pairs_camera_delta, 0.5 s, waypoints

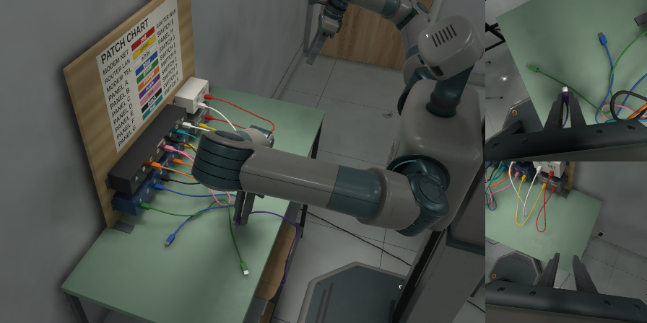R 237 -365 1576, -32 69 65, 9 -66 74, 34. L -6 166 1302, -17 85 50, -79 -42 44, 14. Base. Camera 1054, 2 -74 -67

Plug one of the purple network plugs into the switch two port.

R: position x=+0 y=+0 z=+0 | L: position x=+0 y=+0 z=+0 grip=-14 | base forward=+0 left=+0 turn_left=+0.0
